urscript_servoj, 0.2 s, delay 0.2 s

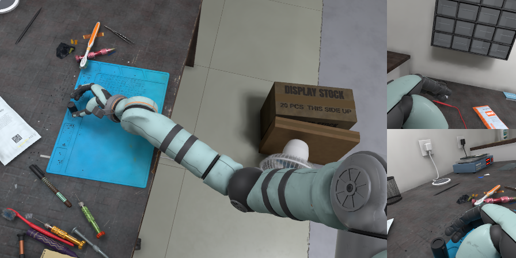R joints 27 12 29 73 14 -36 74, 631 -450 795, 78 30 -55, 36 -93 1, 39, tips 13 13 105, 18 65 106, 3 65 105. L joints 31 0 -8 128 39 -103 99, 514 57 1032, 37 -74 -56, -91 -42 -3, 81, tips 13 10 103, 18 -89 104, 3 -89 105. Torso joints 238. Camera 309 -54 1591, 2 -45 -89, -98 -20 8
servoj([0.4764, 0.2070, 0.5019, 1.2733, 0.2468, -0.6233, 1.2886]) # right
rq_move(132) # right
set_thumb([0.013, 0.013, 0.105]) # right
set_index([0.018, 0.065, 0.106]) # right
set_middle([0.003, 0.065, 0.105]) # right
servoj([0.5490, -0.0079, -0.1359, 2.2334, 0.6757, -1.7920, 1.7265]) # left
rq_move(0) # left
set_thumb([0.013, 0.010, 0.103]) # left
set_index([0.018, -0.089, 0.104]) # left
set_middle([0.003, -0.089, 0.105]) # left
set_torso([0.238])

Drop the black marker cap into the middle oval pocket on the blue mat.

servoj([0.3762, 0.2128, 0.5239, 1.5272, 0.3774, -0.8268, 1.3126]) # right
rq_move(0) # right
set_thumb([0.013, -0.010, 0.103]) # right
set_index([0.018, 0.089, 0.104]) # right
set_middle([0.003, 0.090, 0.105]) # right
